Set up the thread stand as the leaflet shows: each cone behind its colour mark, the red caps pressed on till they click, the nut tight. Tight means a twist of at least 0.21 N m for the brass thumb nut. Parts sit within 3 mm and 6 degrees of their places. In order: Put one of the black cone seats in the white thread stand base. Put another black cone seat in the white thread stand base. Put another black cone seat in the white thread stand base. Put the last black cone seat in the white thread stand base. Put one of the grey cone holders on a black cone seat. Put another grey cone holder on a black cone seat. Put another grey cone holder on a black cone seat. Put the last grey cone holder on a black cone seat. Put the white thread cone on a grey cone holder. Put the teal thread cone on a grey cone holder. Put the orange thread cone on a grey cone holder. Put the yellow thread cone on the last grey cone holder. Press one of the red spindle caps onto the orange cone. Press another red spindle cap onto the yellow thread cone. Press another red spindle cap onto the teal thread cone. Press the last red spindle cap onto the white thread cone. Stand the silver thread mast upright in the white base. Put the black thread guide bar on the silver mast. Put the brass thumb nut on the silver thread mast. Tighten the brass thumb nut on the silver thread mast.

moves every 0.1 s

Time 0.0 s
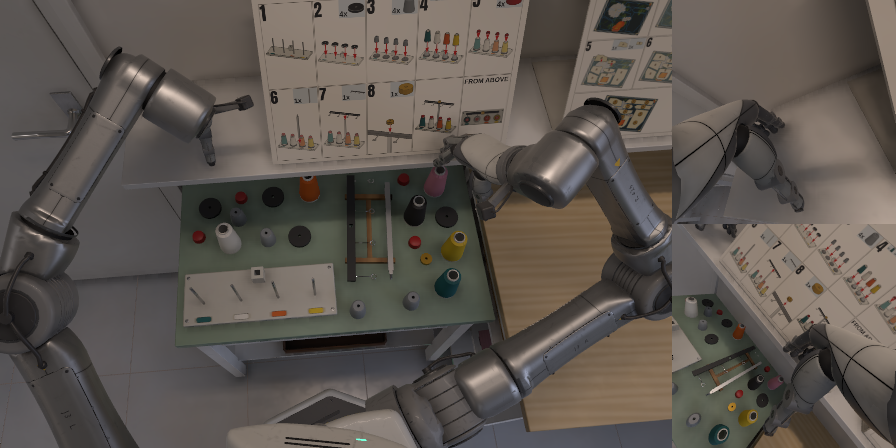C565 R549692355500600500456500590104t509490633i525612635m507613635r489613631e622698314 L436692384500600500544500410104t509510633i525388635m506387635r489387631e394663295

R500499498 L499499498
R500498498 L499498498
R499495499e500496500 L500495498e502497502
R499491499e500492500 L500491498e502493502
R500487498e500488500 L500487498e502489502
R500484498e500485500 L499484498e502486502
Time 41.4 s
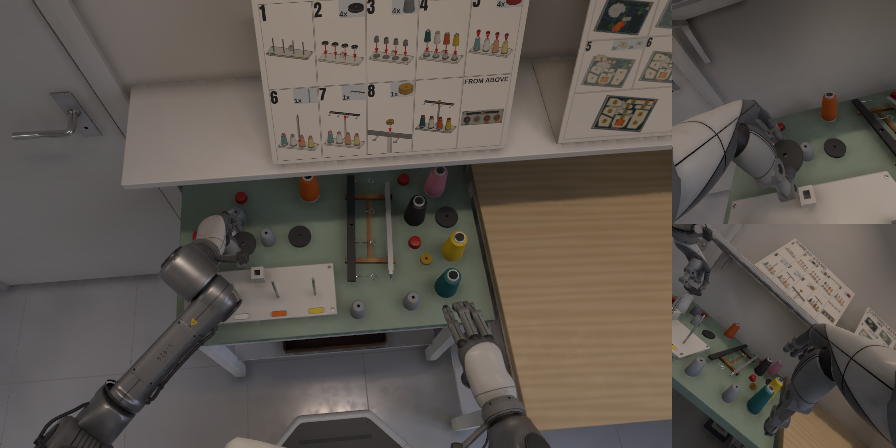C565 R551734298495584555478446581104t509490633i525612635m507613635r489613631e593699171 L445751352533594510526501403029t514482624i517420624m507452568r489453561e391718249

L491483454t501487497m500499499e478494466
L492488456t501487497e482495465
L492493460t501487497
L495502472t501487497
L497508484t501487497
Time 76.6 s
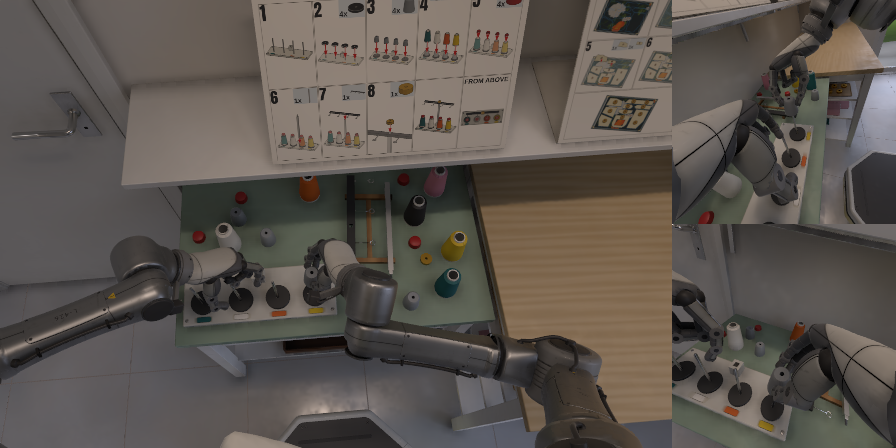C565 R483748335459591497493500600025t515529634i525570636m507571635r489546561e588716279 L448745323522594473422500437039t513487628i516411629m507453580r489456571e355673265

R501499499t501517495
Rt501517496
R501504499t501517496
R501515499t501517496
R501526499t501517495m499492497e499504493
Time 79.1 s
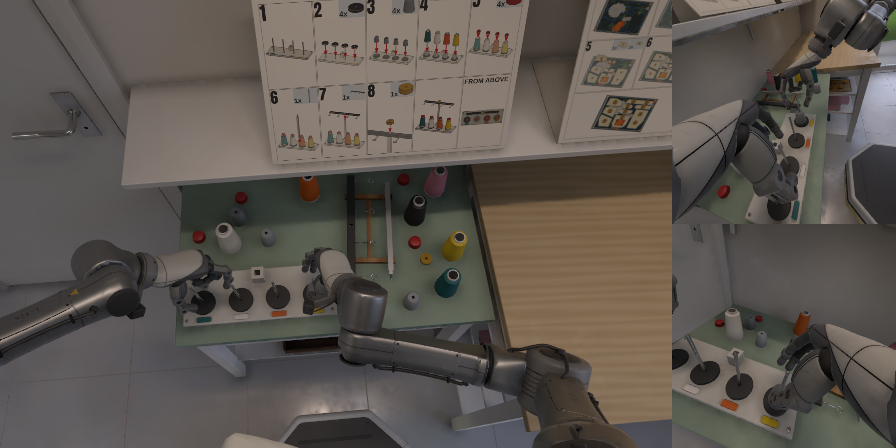C565 R481758335462593498493499600041t514522634i526579636m507579635r489543571e585719276 L430745322522594474422500437039t513487628i516411629m507453580r489456571e349663259

R475482509500500496500e471498523 L449499497
R470495521500500496500e464495526 L452497496
R470505531500499496500e462492528 L461498495
R474510536500499496500e464489528 L473501496
R477512539500500496500e464488527 L485501498
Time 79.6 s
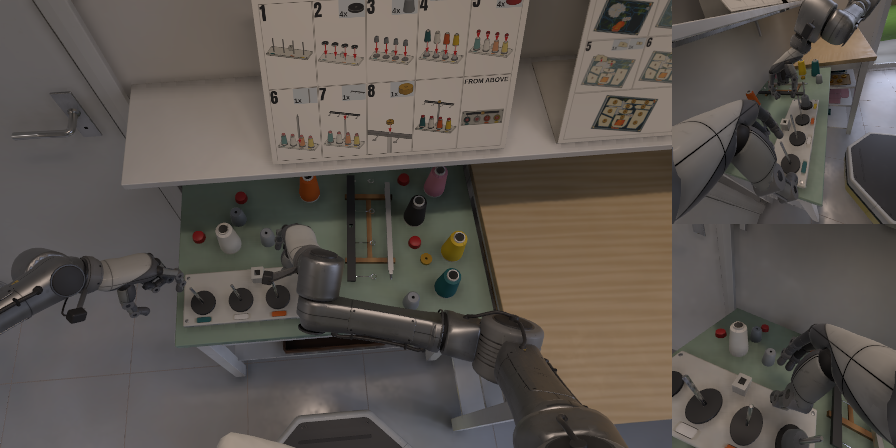C565 R465759350470595497492501600041t514522634i526579636m507579635r489544571e567716290 L409745321522594474422501437039t513487628i516411629m507453580r489456571e345654252

R477513541500500496500 L495500499
R478514539501500496500
R480514536502500495500
R484515528502501496500
R491514518502501497500 L501499498500499500500
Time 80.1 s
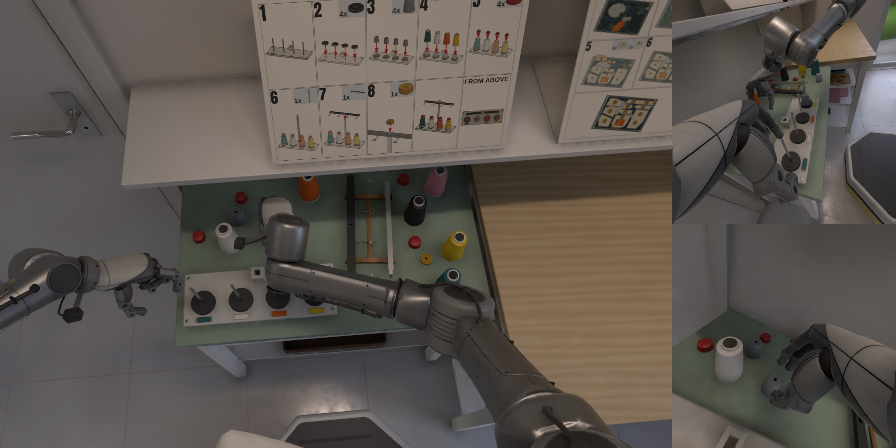C565 R455768369478598497492501600041t514522634i526579636m507579635r489544571e547709300 L408745321522594474422500437039t513487628i516411629m507453580r489456571e345654251

R497510508
R500504502 L502499499
hold
hold
hold
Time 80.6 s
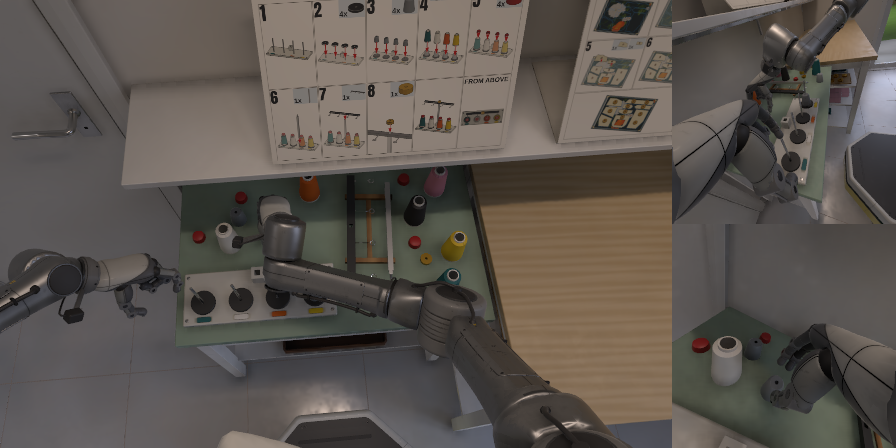C565 R454770371479598498492500600041t514522634i526579636m507579635r489544571e543708300 L408745321522594474423500436039t513487628i516411629m507453580r489456571e345654251

R501508500
R501517500501500499500t500502500i500498500m500498500e490499499
R501520500t501505500i500494500m500495500
R500517499t501508500i500491500m500491500
R501510499t502510500i500490500m500490500
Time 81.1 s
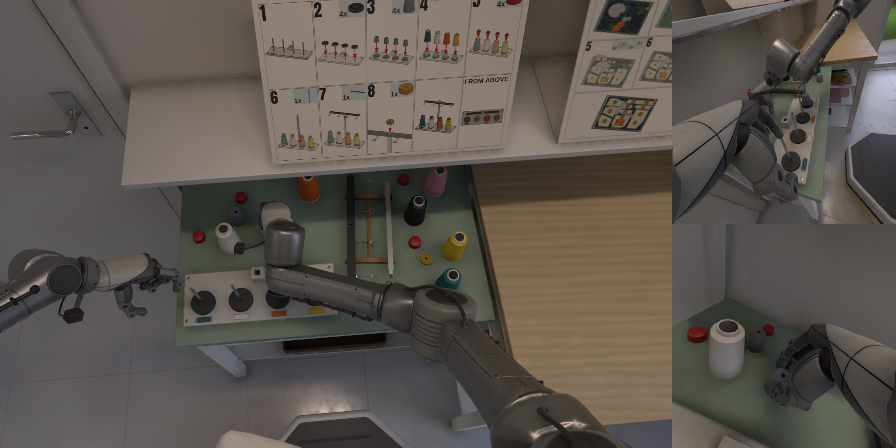C565 R454779371480598499492500600028t515528634i526572636m507573636r489544571e540709299 L408745321522594474423500436039t513487628i516411629m507453580r489456571e345654251

Rt501509500i500494500m500495500
Rt500502499i500498499m500499499
Rt501509497i499496498m499496497r500500498
Rt501515495i498493497m499492496r500500497
Rt501517495i498492498r500500497
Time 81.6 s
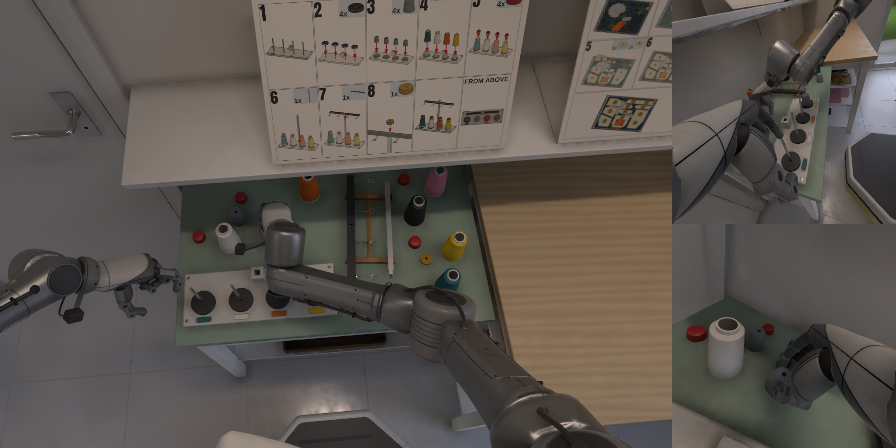C565 R454779371480598499492499600025t515529634i525571635m507571635r489544569e539709299 L408745321522594474423500436039t513487628i516411629m507453580r489456571e345654251

Rt501517496m500492498r500500497
Rt501516496i499491498r500500497
R501498498t501516496r500500497
R501491497t501516495r500500497
R499482496t501516496r500501497
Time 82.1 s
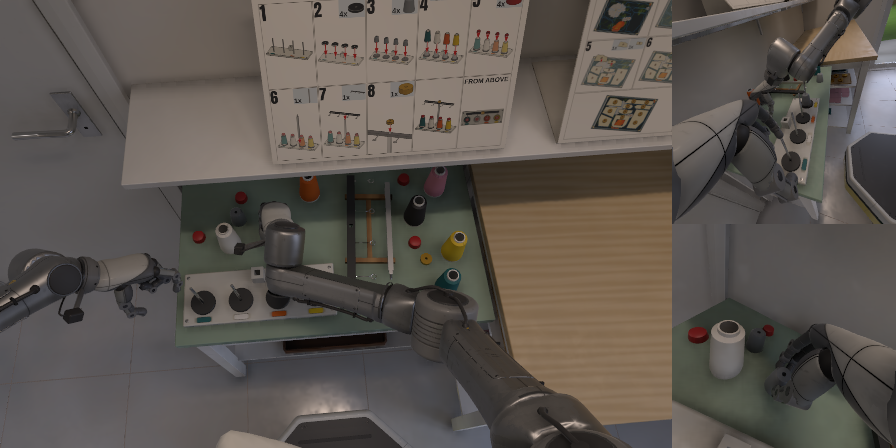C565 R454777371480598499493499600025t515530634i526570635m507571635r489544565e540709299 L408745321522594474423500436039t513487628i516411629m507453580r489456571e345654251

R496473489t501516496r500501497
R494466480499500500500t501516496r500501497e507499503
R491464472t501516496r500501498e506500502
R490464468t501516495e501501500
R490465467t501516495r500502499e498502497
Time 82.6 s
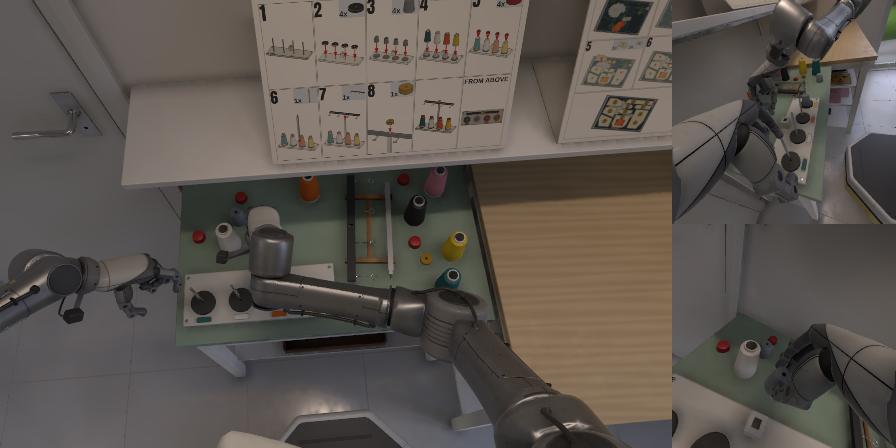C565 R449758358479598499493500600025t515529634i526570635m507571635r489545561e545710299 L408745321522594474423500436039t513487628i516411629m507453580r489456571e345654251

R490465466t501516495e496502497
R490467464t500516496e493502496
R489470462t500516496e491503494
R489477461t500516496e488504492
R489485462t500516496i499492498e487505491
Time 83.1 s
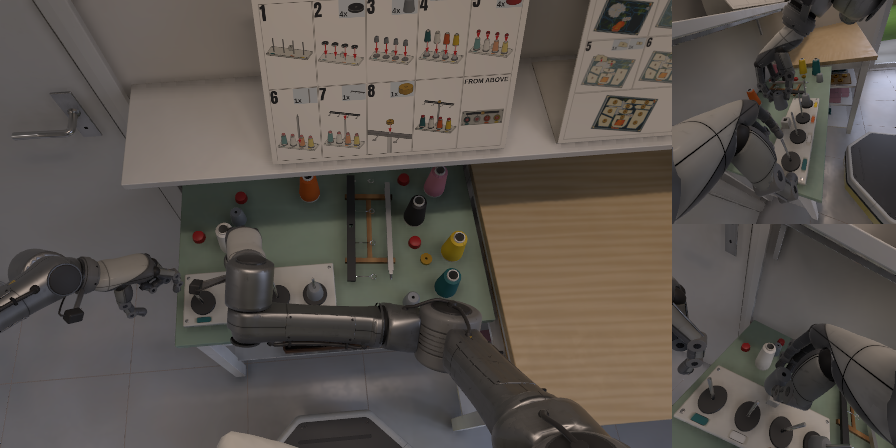C565 R443743339479598499493500600025t515529634i526570635m507571635r489547560e542712295 L408745321522594474423500436039t513487628i516411629m507453580r489456571e345654251

R490494471t500516496
R493501481t500516496
R497502490500500500500t500516496
Rt500516495
Rt500516495
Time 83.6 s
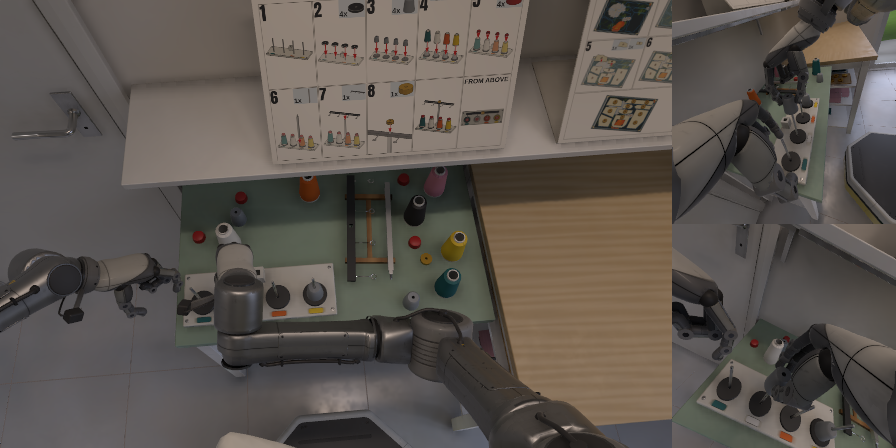C565 R441743332479598499493500600025t515529634i526570636m507571635r489547560e539714292 L408745321522594474423500436039t513487628i516411629m507453580r489456571e345654251

Rt500516496
Rt500516496
Rt500516496
R501500499t500516496
R501504499501500499500t500516496
R501507499t500516496
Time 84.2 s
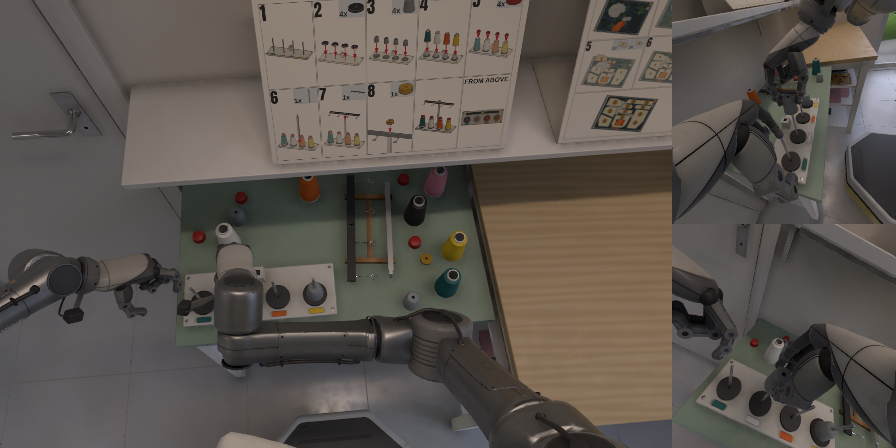C565 R441744332480598499493500600025t515529634i526570636m507571635r489547560e539714292 L408745321522594474423500436039t513487628i516411629m507453580r489456571e345654251

R501508499t500516496
R501507499501500500500t500516496
Rt500516495
Rt500516495
Rt500516495
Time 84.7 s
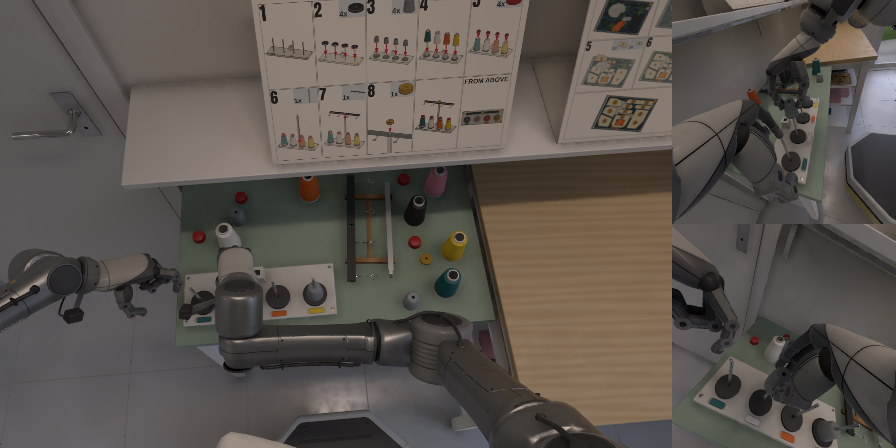C565 R441747332481598500493498600025t515530634i526570636m507571635r489547560e539715291 L408745321522594474423500436039t513487628i516411629m507453580r489456571e345654251

Rt500516496
R501501499t500516496
R501509499t499516496
R501520499t499516496
R501531500t499516496e502503496
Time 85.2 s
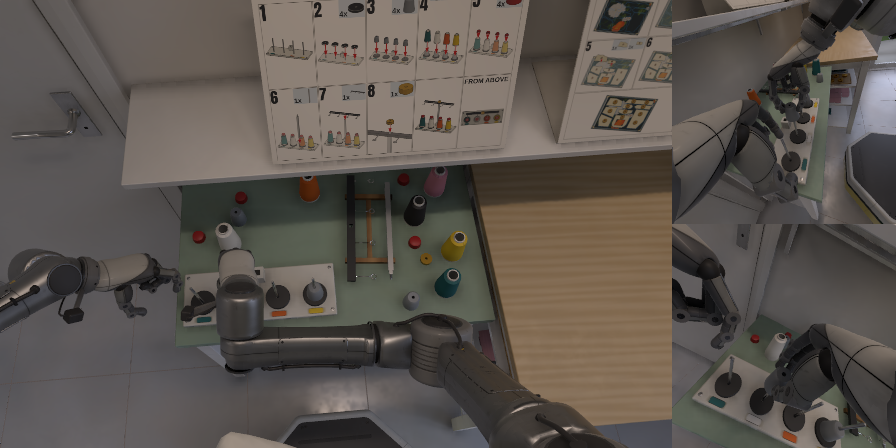C565 R441752332481598500493498600025t515529634i526570636m507571635r489547560e539715289 L408745321522594474423500436039t513487628i516411629m507453580r489456571e345654251

R501539499t499516496e502503495
R502539499t499516496
R502534499t499516495
R501524499t499516495
R501515499t499512497i499494498m500494498
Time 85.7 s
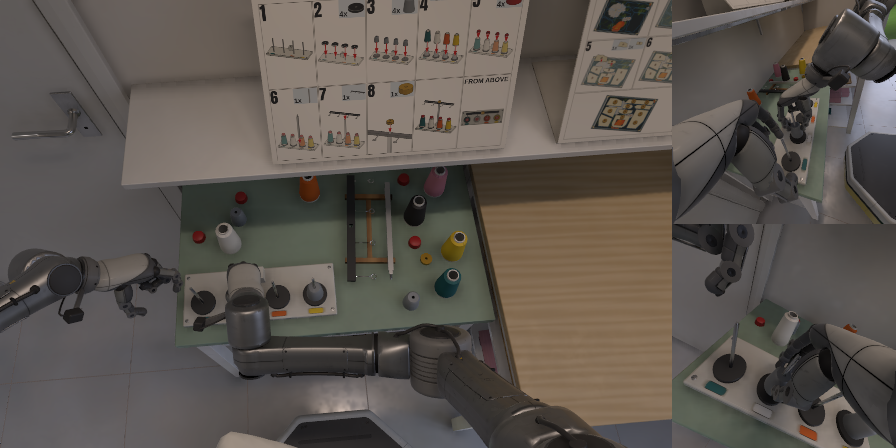C565 R441770332481598500493498600025t515529634i526570636m507571635r489547560e539718286 L408745321522594474423500436039t513487628i516411629m507453580r489456571e345654251

R501507499t500504499i500498499m500498499
R501503499t500499500i500501500m500501500
hold
R501500500t500499500i500501500m500501500
Ri500501500m500501500
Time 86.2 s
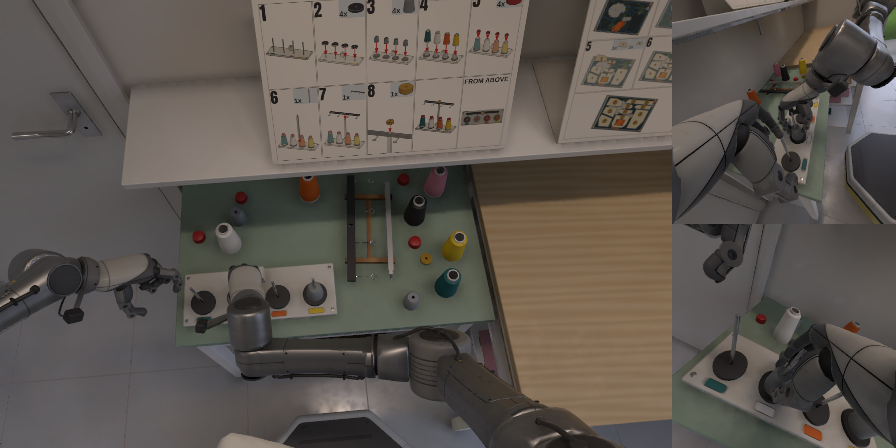C565 R441773332481598500493498600029t515527634i526572635m507573635r489547560e539718285 L408745321522594474423500436039t513487628i516411629m507453580r489456571e345654251

Rt500497500i500503500m500503500
Rt499496500i500506500m500505500r500499503
Ri500505500m500504500r500497506
R501497499t500499500r500497507
R501488499r500498507
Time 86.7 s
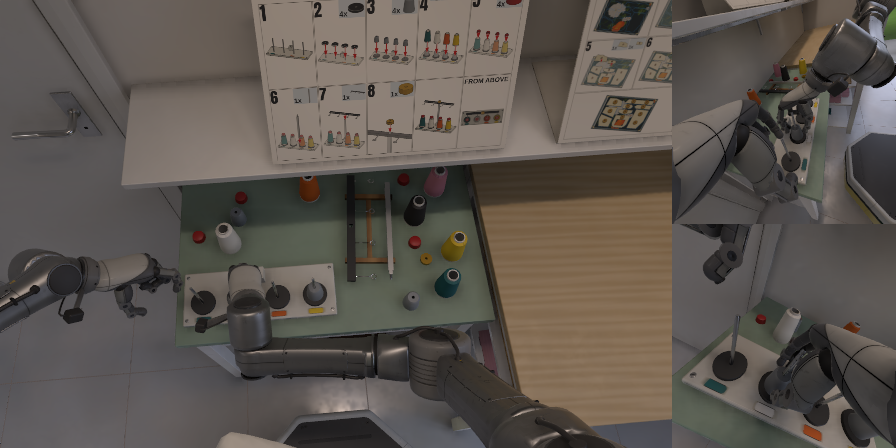C565 R441773332481598500493498600038t514523634i526577636m507577635r489544566e539718285 L408745321522594474423500436039t513487628i516411629m507453580r489456571e345654251

R502477499t500499500i500502500m500502500e503496508
R508467500500499500500r500500503e509494512
R517461501500497500500e518495512
R532465502499497500500r500500501e531497511
R545472504500497500500e543498509
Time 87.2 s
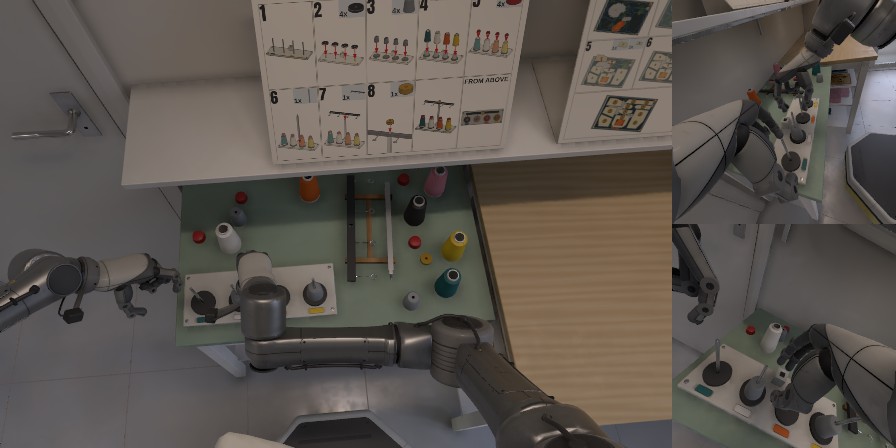C565 R450755333480598500489498599040t514523634i526579636m507579635r489544571e548716290 L408745321522594474423500436039t513487628i516411629m507453580r489456571e345654251

R553480504500497500500e550498505
R556487504500498500500e553496501
R557493504499498500500e554494498
R557497503499498500500e555492494
R557501502500498500500e555490491
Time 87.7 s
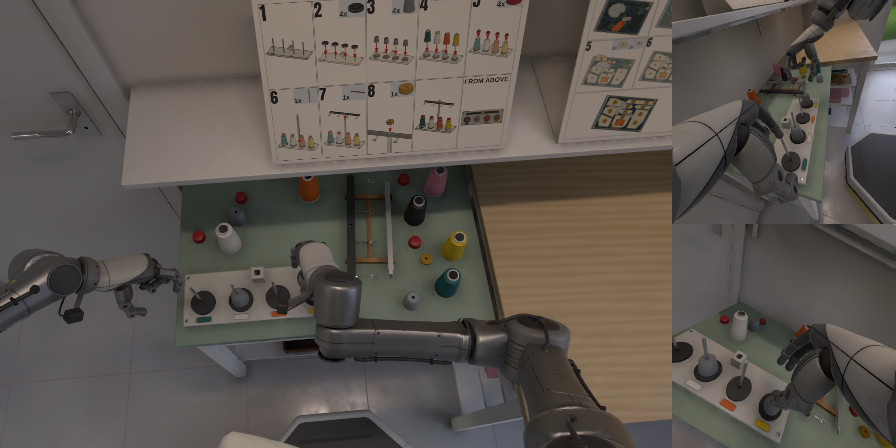C565 R480750335479598499485498599040t514523634i526579636m507579635r489543571e577714289 L408745321522594474423500436039t513487628i516411629m507453580r489456571e345654251

R556504501500498500500e554488488
R557507500499498500500e553486484
R556510498e551484481
R555512497500498500500e549481480
R555513496500498500500e547479478
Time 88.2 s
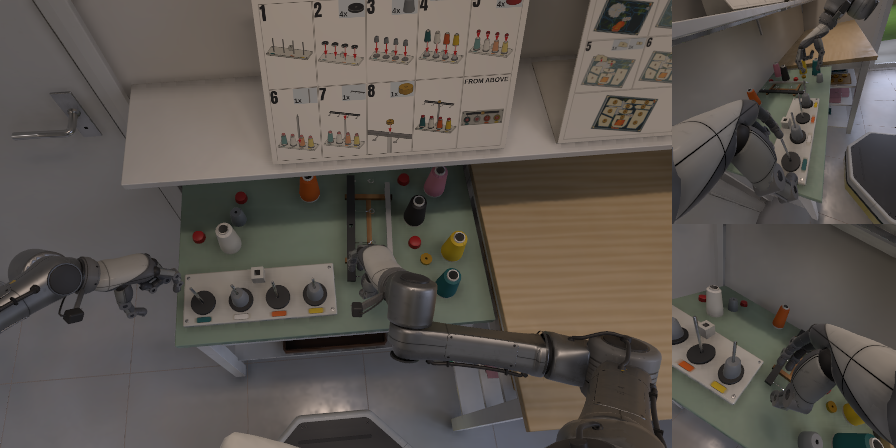C565 R507755334479598498482498598040t514523634i526579636m507579635r489543571e606706279 L408745321522594474423500436039t513487628i516411629m507453580r489456571e345654251

R555514495499498500500e543478477
R553517494499498500500e539477476
R550520493500497500500e533478477
R544522493500497500500
R530522495499498500500
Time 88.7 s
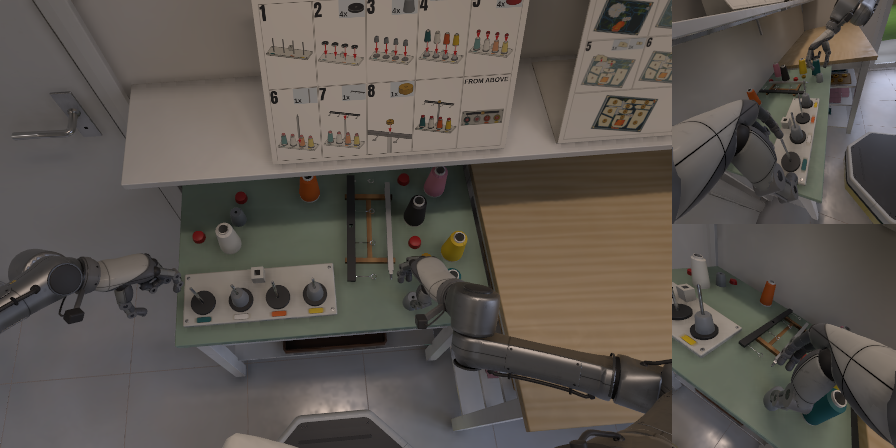C565 R536766331480598496477500597040t514523634i526579636m507579635r489543571e626695266 L408745321522594474423500436039t513487628i516411629m507453580r489456571e345654251

R516518498499498500500
R507510499
hold
hold
hold
hold
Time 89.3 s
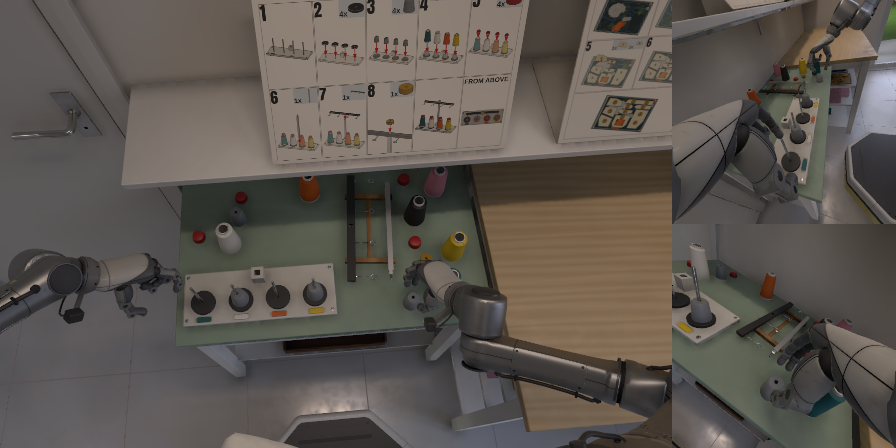C565 R539770331480598495475500597040t514523634i526579636m507579635r489543571e627694264 L408745321522594474423500436039t513487628i516411629m507453580r489456571e345654251

R499509500501500500500
R499518500t500501500i499498500m500498500
R500520499t501504500i499494500m500495500
R500517499t501508501i500491500m500491500
R500511500t502510501i500490500m500490500
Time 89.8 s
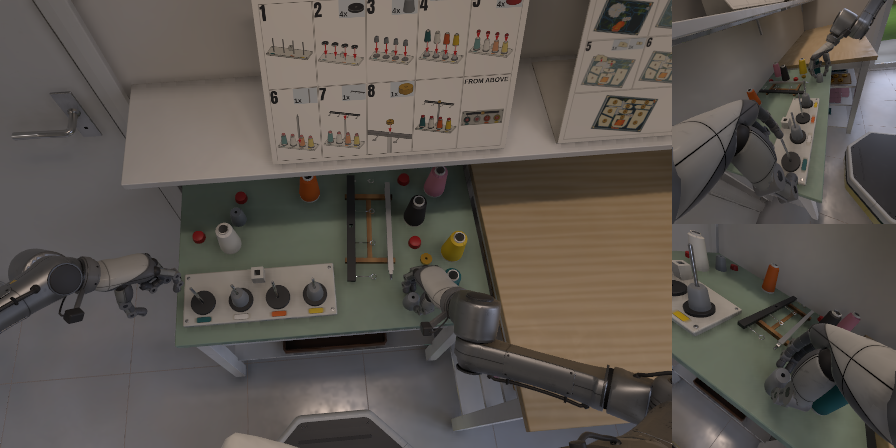C565 R538778331480598495475500597028t515528634i526572636m507573636r489543571e624699261 L408745321522594474423500436039t513487628i516411629m507453580r489456571e345654251

Rt501509500i500494500m500495500
R501500499t500502499i500499499m500499499
Rt501508497i499497498m500496498r500500499
Rt501515496i499493498m499493497r500500497
Rt502519495i499491498m499491497
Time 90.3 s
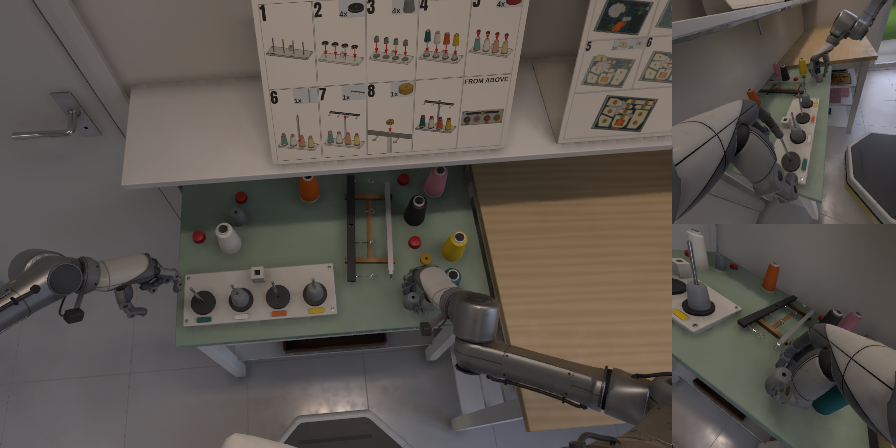C565 R538779331480598495475500597025t515529634i526570635m507571635r489544569e623700261 L408745321522594474423500436039t513487628i516411629m507453580r489456571e345654251

Rt502518495r500500497
Rt501518495m500491497r500500497
R500498499t501518495r500500497
R498490499t501518495r500500497
R494480499t501518495r500501497e504491510
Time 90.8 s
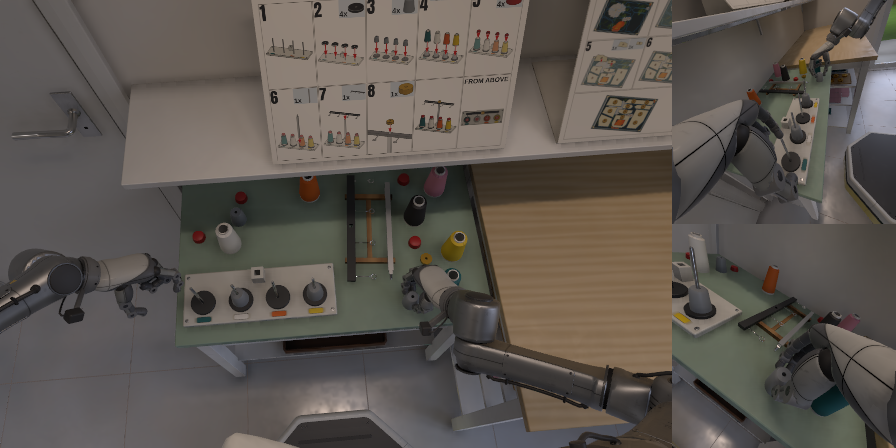C565 R538777331480598495475499597025t515530634i526570635m507571635r489544565e624699261 L408745321522594474423500436039t513487628i516411629m507453580r489456571e345654251

R484470499t501518495r500501497
R472465499t501518495r500501497
R463465498t501518495
R458466498t501518495r500501498
R456468498t501518495r499502499e474510529
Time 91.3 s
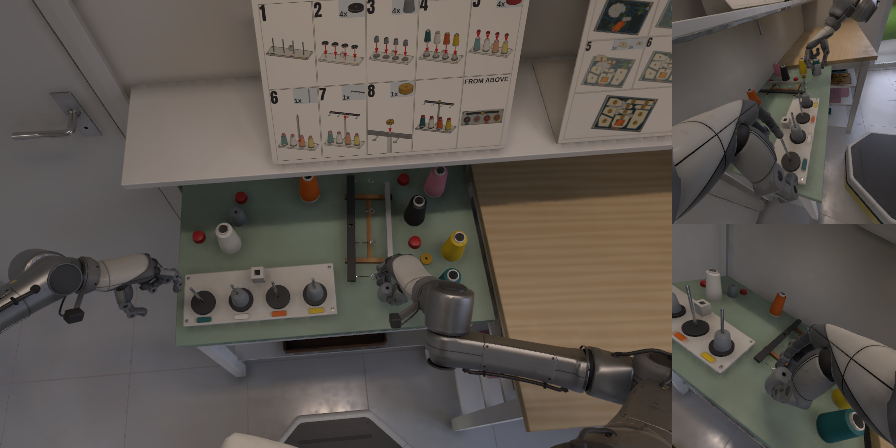C565 R520758331480598496475499597025t515530634i526570635m507571635r489545561e619700271 L408745321522594474423500436039t513487628i516411629m507453580r489456571e345654251

R455469498t501518495e470510531
R454471499t501518495e465512530
R453472500t501518495e460512529
R452475500t501518495e456511528
R451479500t501517495e453510527
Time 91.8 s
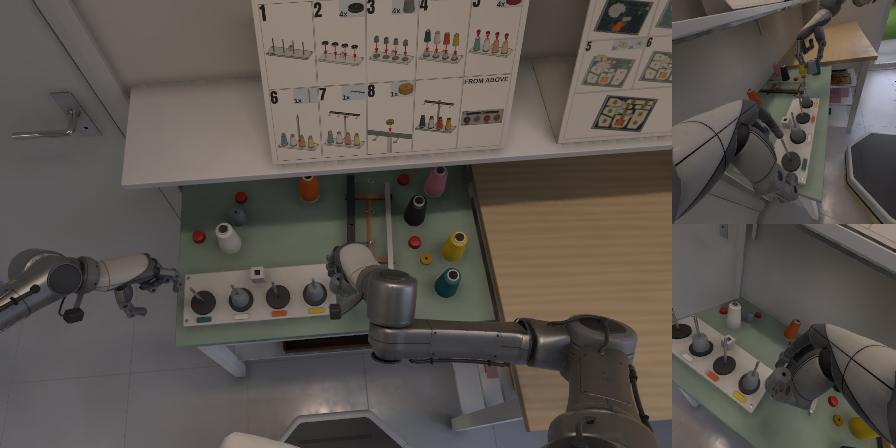C565 R494744331480598495475499597025t515530634i526570635m507571635r488547560e599706286 L408745321522594474423500436039t513487628i516411629m507453580r489456571e345654251

R449485501t501517495e449509525
R448491503t501517495e447507521
R449497504t501517495e449505516
R453501503t501517495e452504512
R464505502t501517496i498491498e464503507
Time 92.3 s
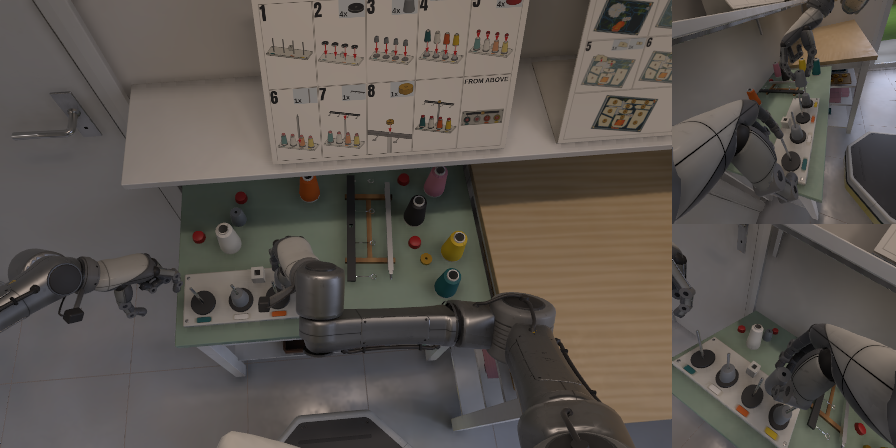C565 R466742333480598495475500597025t515530634i526570635m507571635r488547560e571710297 L408745321522594474423500436039t513487628i516411629m507453580r489456571e345654251

R477506501t501517496
R490503501t501517495
R498501499t501518495i499491497
Rt501518495
Rt501518495
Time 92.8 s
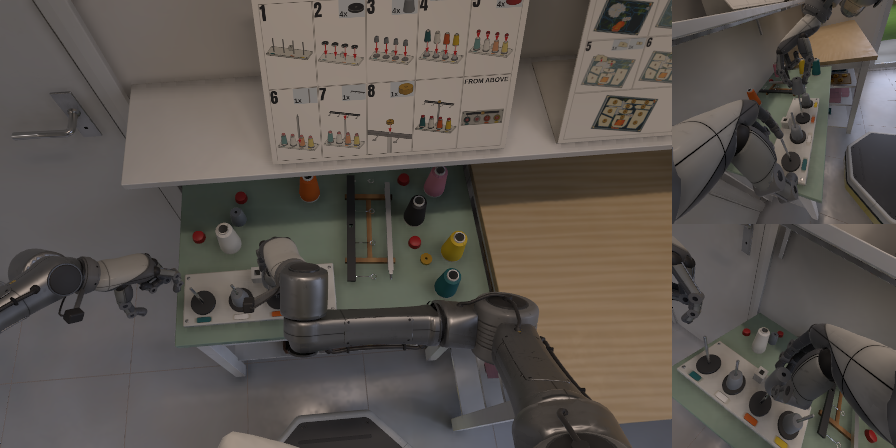C565 R462743333480598495475500597025t515529634i526570635m507571635r488547560e565711297 L408745321522594474423500436039t513487628i516411629m507453580r489456571e345654251

Rt501518495
Rt501518495
Rt501518495
R502503500t501518495
R502507500t501518495
R501508500t501518495
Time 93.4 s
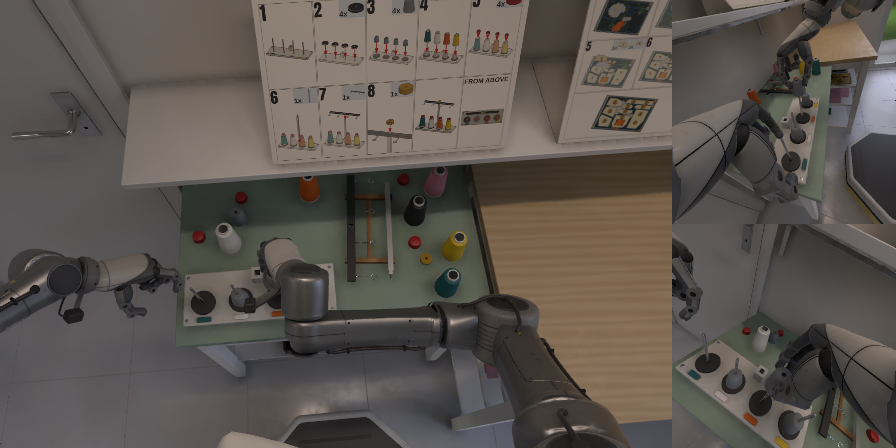C565 R462746334480598495475500597024t515529634i526570635m507571635r488547560e566711297 L408745321522594474423500436039t513487628i516411629m507453580r489456571e345654251

R501507499t501518495
R501504499t501518495
Rt501518495
Rt501518495
Rt501518495
R501501499t501518495
R501509499t501518495
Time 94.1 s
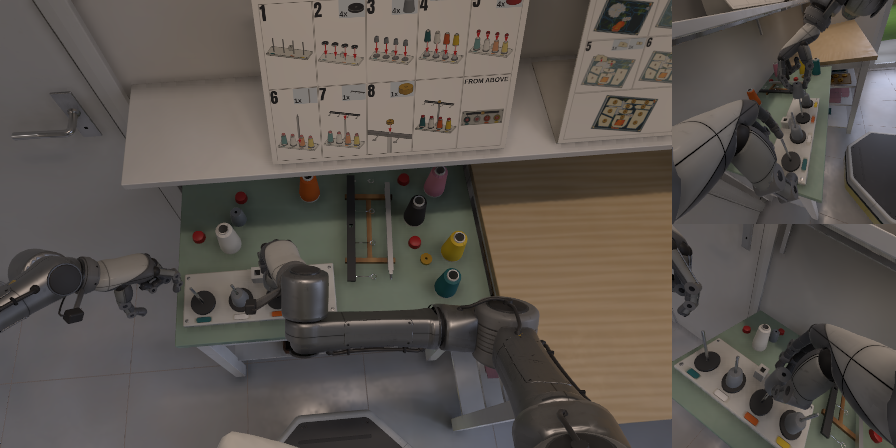C565 R462747334480598495475500597024t515529634i526570635m507571635r488547560e566712296 L408745321522594474423500436039t513487628i516411629m507453580r489456571e345654251

R501520499t501518495
R501531499t500518495e500506493
R501538499t500518495e499506491
R501539500t500518495e497507490
R501535499t500518495
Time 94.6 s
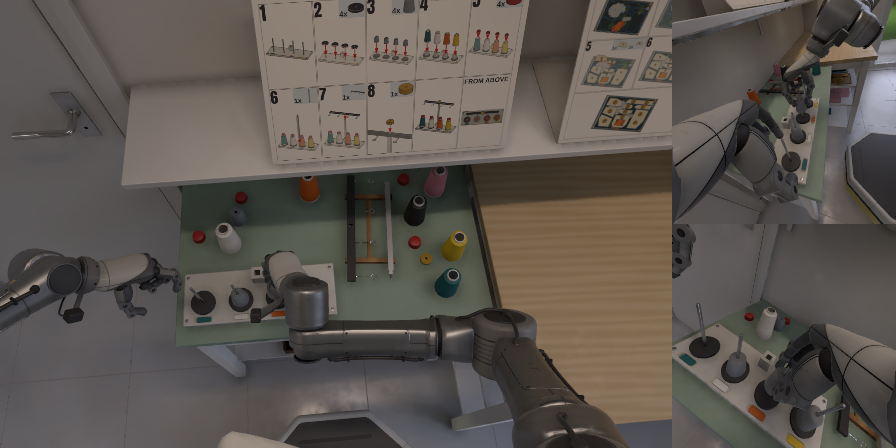C565 R462765334480598495475500597024t515529634i526569635m507571635r488547560e565715291 L408745321522594474423500436039t513487628i516411629m507453580r489456571e345654251

R501525499t500518495
R502515499t500513497i499494498m500494498
R502508499t500505499i500498499m500498499
Rt500499500i500501500m500501500
hold
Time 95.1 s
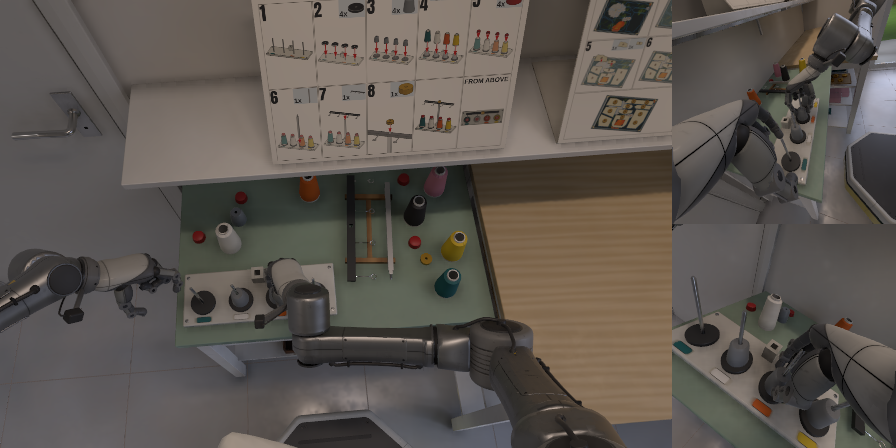C565 R462773334480598495475500597026t515528634i526570635m507571635r488547560e564717288 L408745321522594474423500436039t513487628i516411629m507453580r489456571e345654251

R501500500t500499500i500501500m500501500
Ri500501500m500501500
Rt500497500i500503500m500503500
Rt499495500i500505500m500505500r500499503
Rt499496500m500504500r500499506
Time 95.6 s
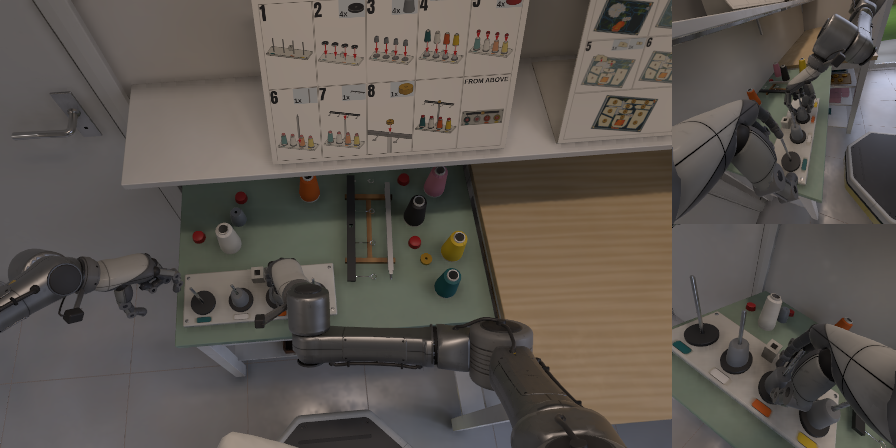C565 R462773334480598495475500597032t514526634i526573635m507574635r488547560e564717288 L408745321522594474423500436039t513487628i516411629m507453580r489456571e345654251

Rt500499500
Ri499501500r501499506
Rr501498505 Lt500502502i501496503m499500505
Rt500501500 Lt498508505i503489506m498495524
Rr500499502 Lt497516506i505485506m498472546
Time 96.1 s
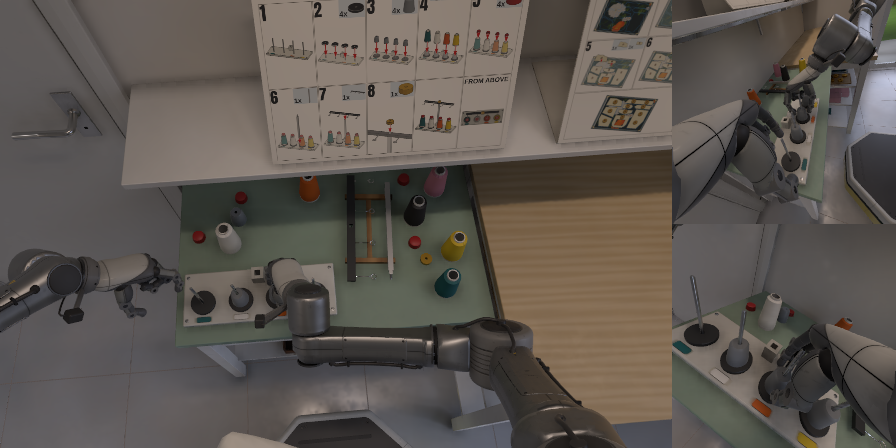C565 R462773334480598495475500597037t514524634i525577635m507577635r489544570e564717288 L408745321522594474423500436045t512490630i517406633m506453588r489456571e345654251

Lt497519503i506483502m500446547
Rr500500501 Li503492501m501443529
Lt499507499i504494499m501462508
Lm501483500
hold
